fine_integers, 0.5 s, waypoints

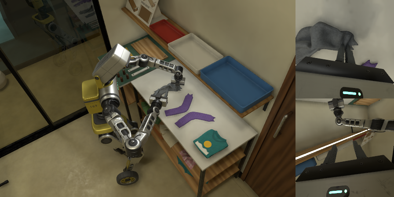R 399 -85 1094, 48 86 -17, -88 48 0, 50. L 574 194 776, -6 3 -100, 91 -41 -6, 6. Base. Camera 217 -1180 2331, 4 65 -76, 98 -19 -11
39900,-8534,109378,-9174,15553,7753,5022,57434,19421,77586,-25968,-16732,509,563,0,0,0

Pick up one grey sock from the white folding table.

39972,-8511,109353,-9173,15570,7757,5022,55257,19284,80064,-26730,-17218,-1038,19,-22,-2,2
